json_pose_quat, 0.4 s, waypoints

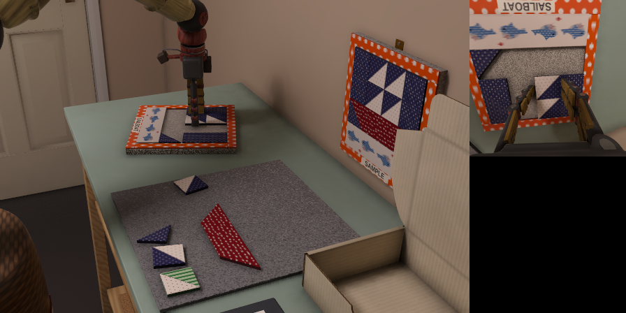R 635 456 42, 3 8 -100, 30 95 9, 63. Base. Camera 271 -937 653, 29 84 -46, 95 -32 0
{"arm": {"position": [0.635, 0.456, 0.042], "rotation": [0.009, 0.154, 0.987, 0.044], "gripper": 0.063}, "base": [0.000, 0.000, 0.000]}

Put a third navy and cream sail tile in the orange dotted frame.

{"arm": {"position": [0.626, 0.431, 0.077], "rotation": [0.048, 0.184, 0.979, 0.078]}}
